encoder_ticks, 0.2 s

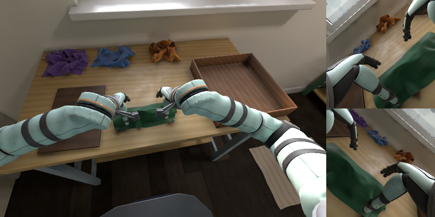R joints 49 41 -40 127 61 -107 100, 489 -88 45, 2 18 -98, 100 9 3, 81, tips 12 -9 103, 18 88 105, 4 88 105. L joints 62 40 -54 124 62 -109 115, 486 40 45, 2 -17 -99, -100 5 -3, 81, tips 13 9 104, 18 -88 105, 3 -88 106. Torso joints 152. Base. Camera 201 -16 488, 52 -14 -84, -18 -98 5
2605,2519,1598,3492,2747,826,3182,81,12,-9,103,18,88,105,4,88,105,2752,2503,1433,3455,2759,807,3361,81,13,9,104,18,-88,105,3,-88,106,152,0,0,2048

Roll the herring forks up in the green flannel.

2591,2516,1591,3483,2720,849,3168,81,13,-9,103,18,88,105,4,89,105,2737,2498,1424,3447,2724,831,3349,81,13,10,104,18,-88,105,3,-88,106,152,0,0,2048
